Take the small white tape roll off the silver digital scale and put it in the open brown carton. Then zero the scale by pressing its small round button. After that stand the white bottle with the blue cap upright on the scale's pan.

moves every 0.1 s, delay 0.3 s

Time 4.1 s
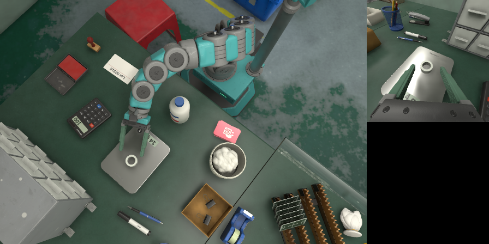C575 R458747290478559422404500527066e529701367

R498508492
R499505495
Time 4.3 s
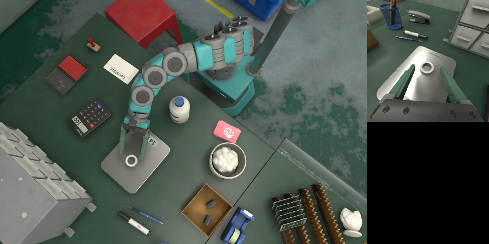C575 R457752286478559422404500527066e528703365

hold
hold
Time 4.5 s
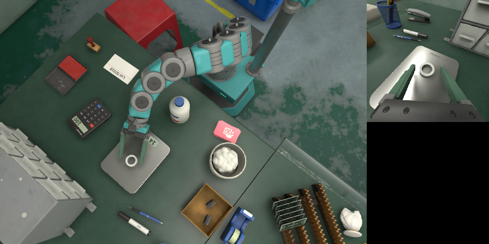C575 R456753284478559422404500527066e527704363

hold
R499500501500500500460
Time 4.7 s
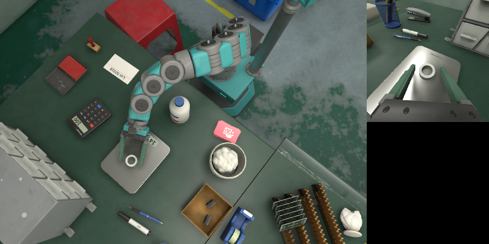C575 R456754283478559422404500527066e527705363

R500500501500500500460
R500499501500500500460
hold
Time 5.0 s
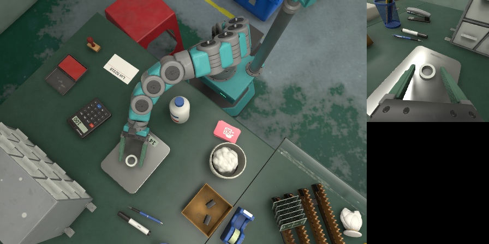C575 R456754283478559422404500527066e526705363

hold
R500499502500500500460
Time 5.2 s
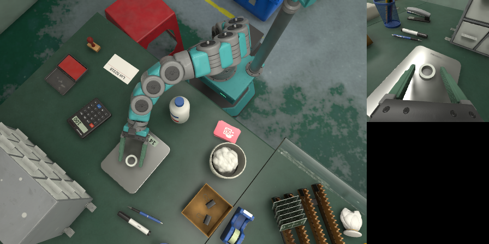C575 R456754283478559422404500527066e527705363

R500499501500500500460
R500499501500500500460
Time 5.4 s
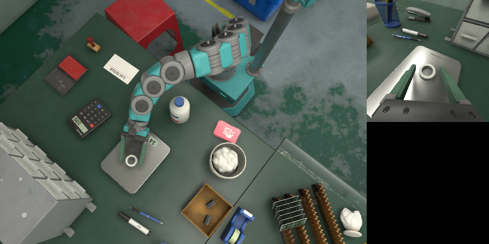C575 R456754283478559422404500527054e526705363

R500499501499500500490
R499499501499500500490
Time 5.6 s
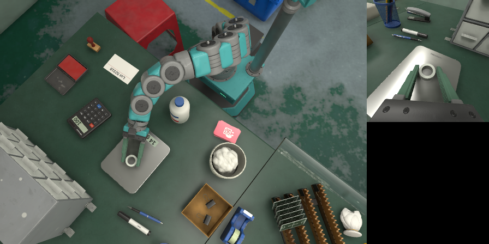C575 R456754283478559422404500527041e527705363

R501495500500499500490
R503489499
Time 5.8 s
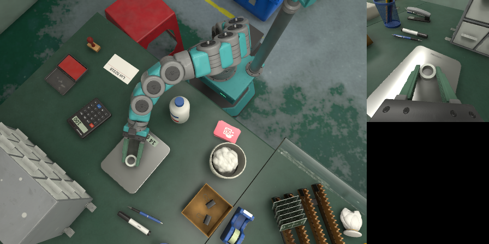C575 R456754283478559422404500527041e527705363

R512483494501497499500e504498498
R527480484503492499500e504496495
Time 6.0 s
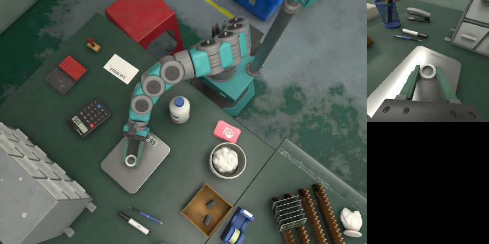C575 R457754283478559422404500527041e526704363

R537479477504487499500e501494495
R541481476504486499500e497494493
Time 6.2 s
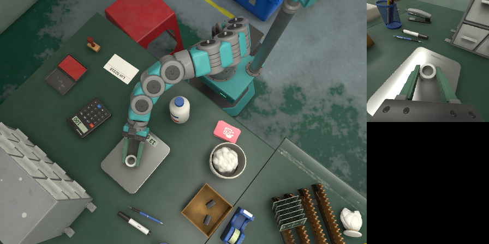C575 R459750281480560422403500525041e527704363

R543482474504485499500
R544483474504484499500
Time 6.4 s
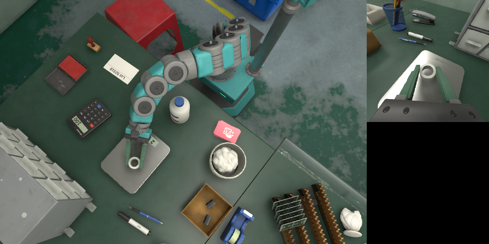C575 R467746276487563424401499517041e528702361

R543484475504484499500
R544485476504484499500
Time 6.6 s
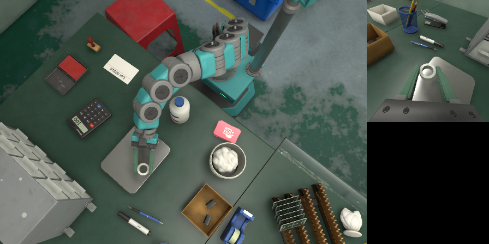C575 R474743272493566425400499509041e528701359

R542486478503485499500
R536488481502487500500
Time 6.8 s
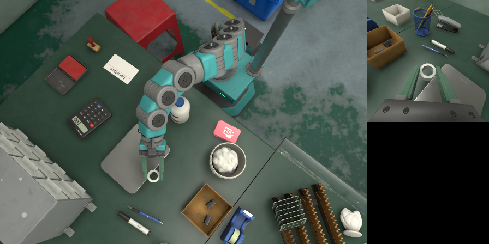C575 R484740265501569427400499498041e525700358

R533490484502488500500e475502488
R531491484502488499500e477503484
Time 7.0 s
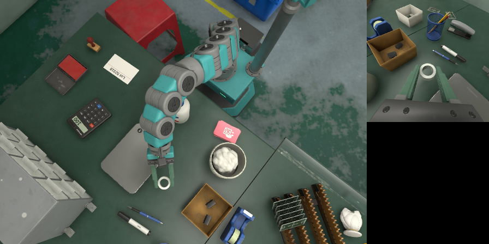C575 R493738260509572431401499486041e520700356

R529495484502489500500e478509478
R530496485502489501500e481514474
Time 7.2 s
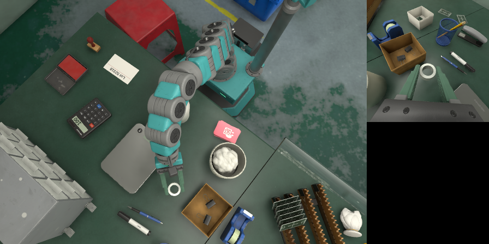C575 R501735256514574434403499477041e515701354

R531497486502489500500e486517470
R530503486502489500500e493518467
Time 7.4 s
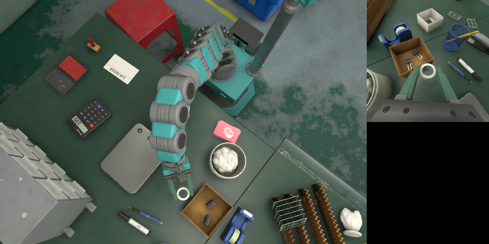C575 R509734251521576438405500467041e510702349

R528509487502489501500e498521466
R521507491502492501500e502516474
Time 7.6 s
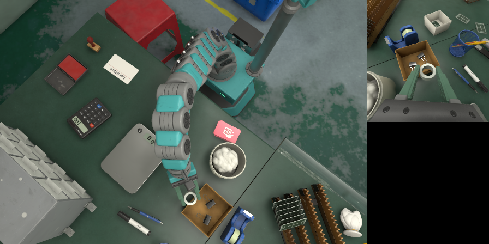C575 R514733249524577441408499461041e507705343

R499499501500500500500
R501499500
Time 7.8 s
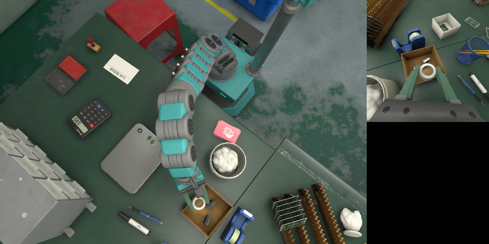C575 R521734246529577444411499454041e507708338

hold
hold
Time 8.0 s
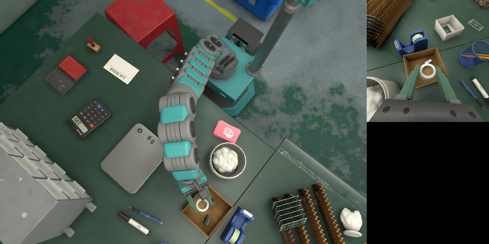C575 R521733246528577443411499454041e507708338

hold
R499500500500500500500
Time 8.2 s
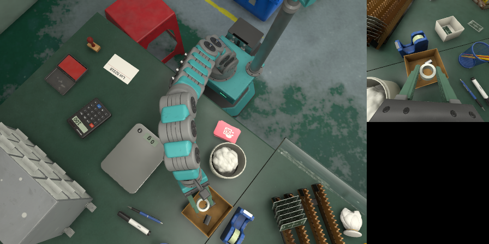C575 R521733246528577443411499454041e507708338

Re505495502
Re508492503
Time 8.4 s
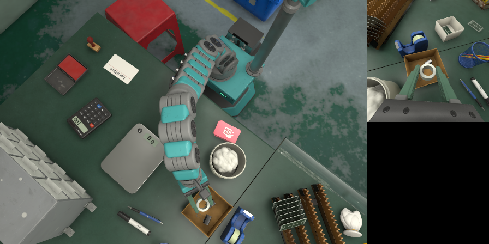C575 R521733246528577443411499454041e507708338

hold
hold
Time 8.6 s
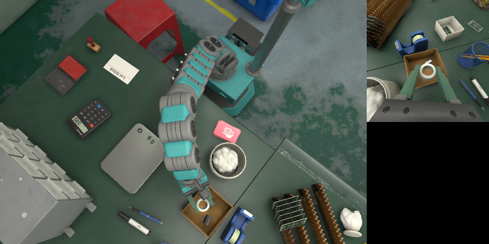C575 R521733246528577443411499454041e508707338

hold
hold
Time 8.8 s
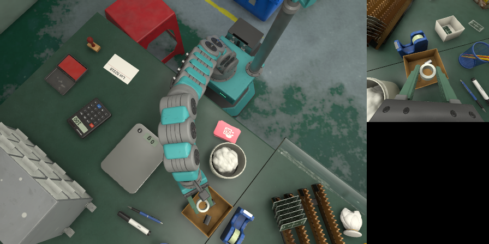C575 R521734245529577444411499454041e509706338

hold
hold
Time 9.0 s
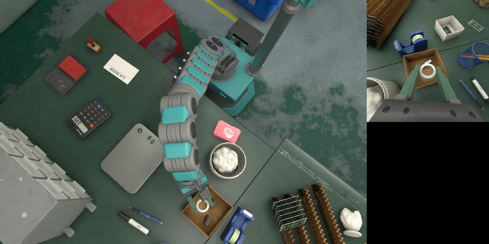C575 R521734245528577443411499454041e509706339

Re505496500
Re509493501
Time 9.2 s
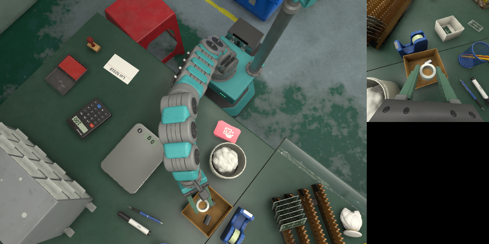C575 R521733245528577443411499454041e509706339

Re510493501
R499498501e508494500
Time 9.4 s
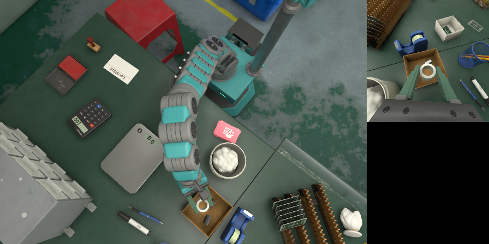C575 R521733245528577443411499454041e510705339

Re507495499
hold
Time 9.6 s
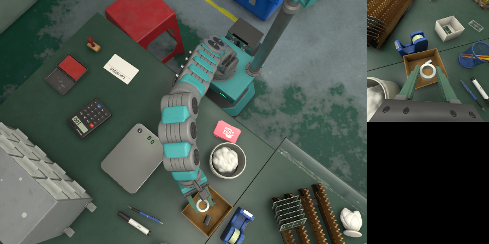C575 R521733246529577443411499454041e512703340

hold
hold
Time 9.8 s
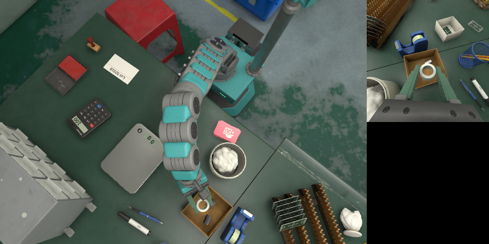C575 R521733245529577443411499454041e514702340

hold
R503508499502503501500
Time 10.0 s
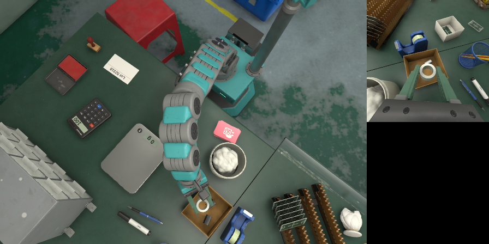C575 R521733245528577443411499454041e514701340

R507518496504507501500
R510526494505509502500
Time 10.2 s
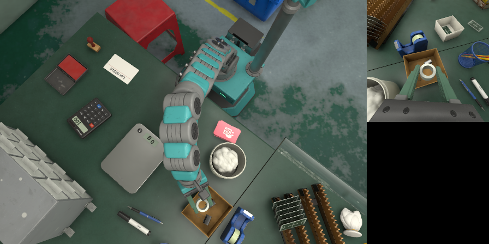C575 R521733245528577443411499454041e514701340

R511529494505510502500
R509525495505510502500
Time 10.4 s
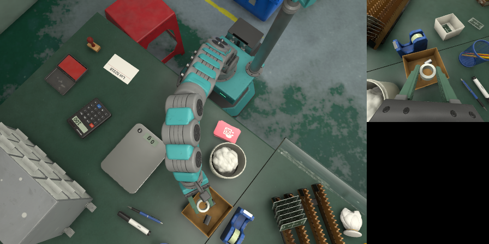C575 R522738244525579445409500458041e517702339

R506520497504508502500
R503515498
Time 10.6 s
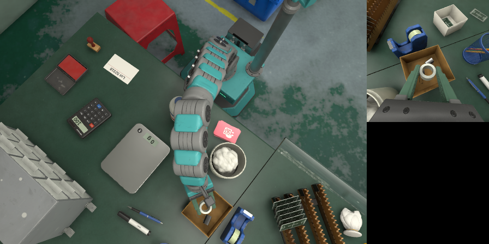C575 R525746242519583447406500467041e523702338

R502510499500501500500
R501506500
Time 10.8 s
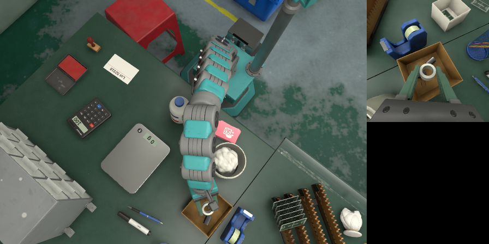C575 R526750241515584448404500471041e527703336

R501504501
hold
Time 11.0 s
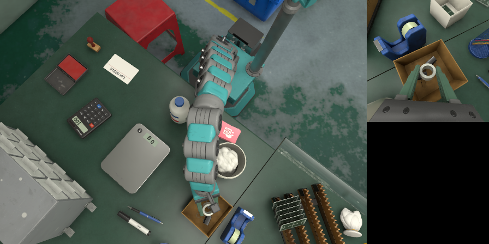C575 R527753241515584448404500472041e528703336

hold
hold
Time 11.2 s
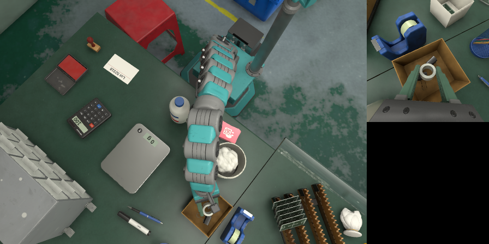C575 R527753241515584448404500472041e528704336

R500499501500500500510
R500499501500500500507
hold
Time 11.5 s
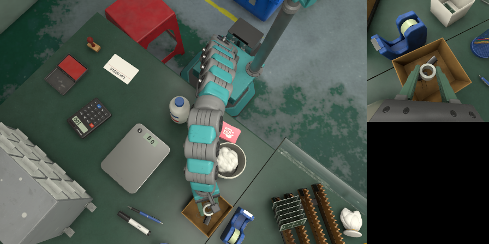C575 R527753241515584448404500472041e528704336

hold
R500499501
hold
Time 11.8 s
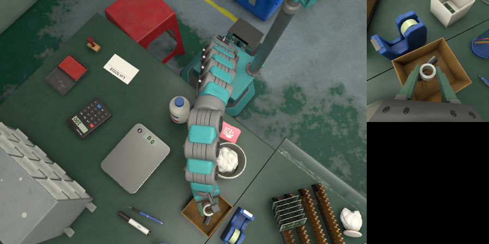C575 R527754241515584448404500472041e528704336

R500497501
R500493501
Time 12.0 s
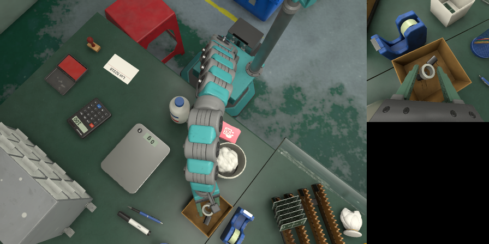C575 R527754241515584448404500472048e528704336

R500486501
R500477501
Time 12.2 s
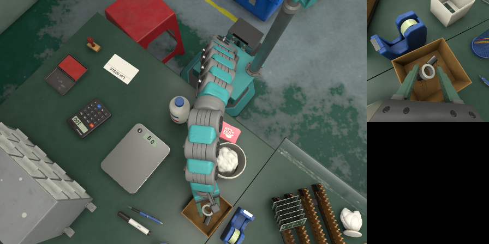C575 R527753241515584448404500472048e528704336

R494471506499501500500
R483470515498503499500
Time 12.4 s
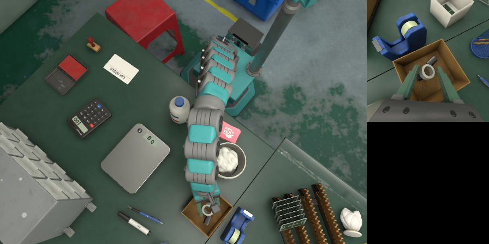C575 R527749241515584449404500472048e527704336

R473472524497505499500
R466478530496507499500
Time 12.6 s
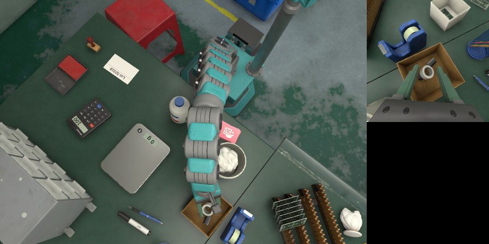C575 R526745241514584448404500473048e525703336

R462485533496508499500
R460491535496507499500
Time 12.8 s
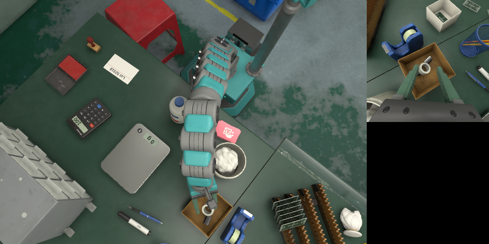C575 R520739246513583446403500477048e524699341

R460497534496507500500
R460501535496507500500
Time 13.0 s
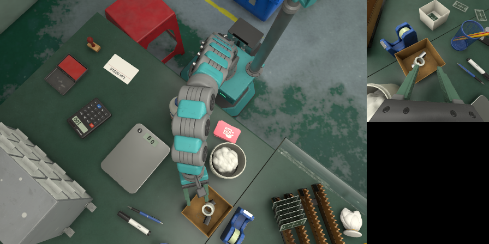C575 R512735254511581442402500482048e524693350

R460504535496507500500
R459505535496508501500
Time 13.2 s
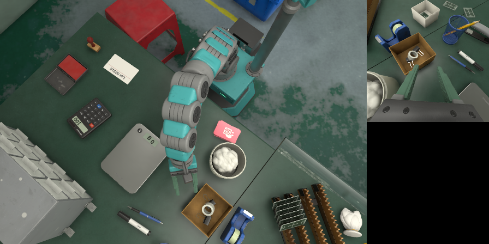C575 R503735261508578438401501488048e523690359

R460507535496508501500
R461507536496507501500
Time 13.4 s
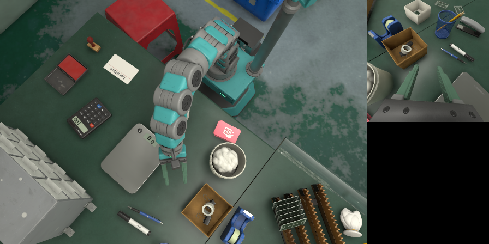C575 R492736271504575434400501494048e521688367

R461510537497507501500
R463509537496508501500
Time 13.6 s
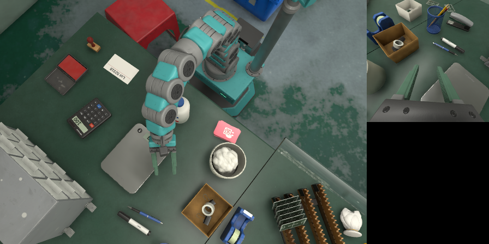C575 R485737277501573432400500499048e519688375

R467511541496509500500
R472512543495510501500
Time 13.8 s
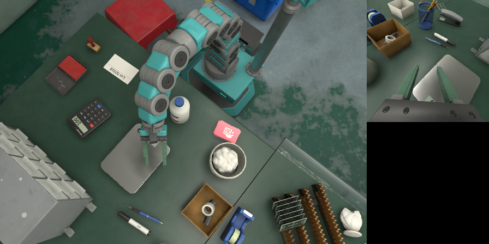C575 R477740285498571429400500504048e516688382

R480513543496510501500
R488512541496510501500
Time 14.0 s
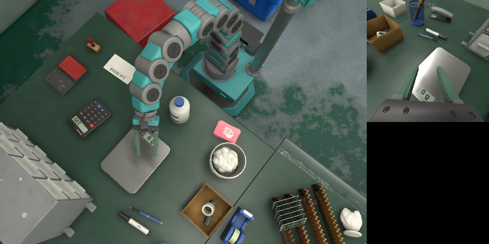C575 R468743296492567426401501512048e514688391

R493511531497509502500
R497506521499506501500
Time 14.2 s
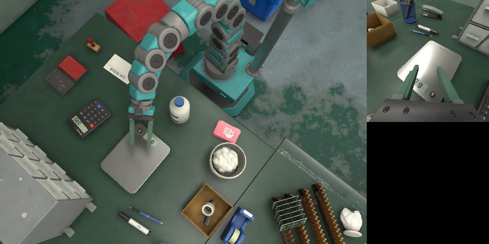C575 R465746303487565425401501517048e515689400

R498505511500503500500
R498501504
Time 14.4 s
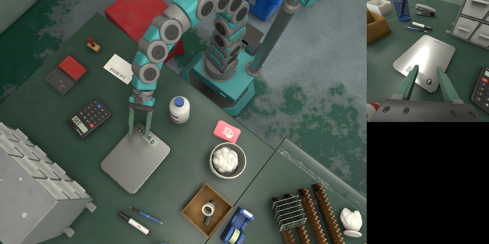C575 R464748310481561423403500524048e517690407

hold
hold
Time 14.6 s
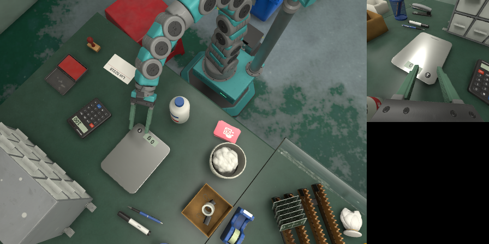C575 R463749313480561424403501526048e518691409

hold
hold
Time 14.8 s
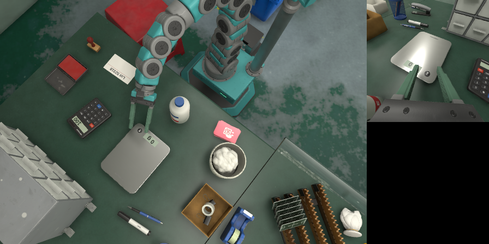C575 R463749313479561424404500526048e518691409

hold
R501499500
hold
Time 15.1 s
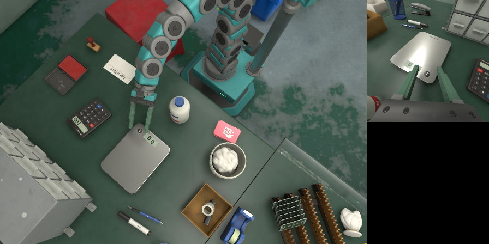C575 R463749313479561424404500526048e518691409

hold
hold
R500501500500501500460
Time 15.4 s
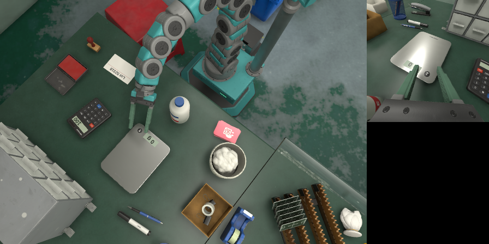C575 R463749313479561424404500526048e518691409

R500503501500501500460
R500504501500500500460
R500504501
